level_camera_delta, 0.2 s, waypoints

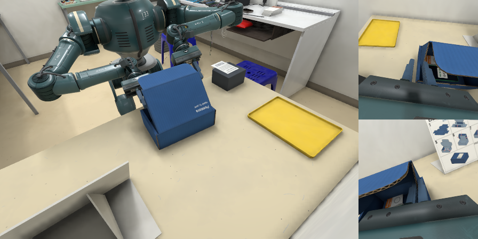R -139 386 504, 39 23 -89, -92 8 -38, 3. L 45 374 637, 40 55 -73, -90 8 -43, 22. Base. Camera 518, -4 68 73, 100 7 0

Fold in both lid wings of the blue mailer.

R500500499499501500501 L536471514533524492499 B500500500
